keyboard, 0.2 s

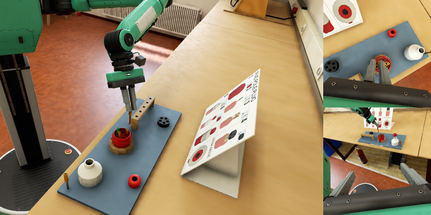R -638 285 533, 83 54 17, 18 4 -98, 110. L -38 478 620, 27 86 -43, -84 -1 -54, 9. Camera 652, 8 60 80, 99 -13 0

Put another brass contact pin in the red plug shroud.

L> a7 f2 s19 x9
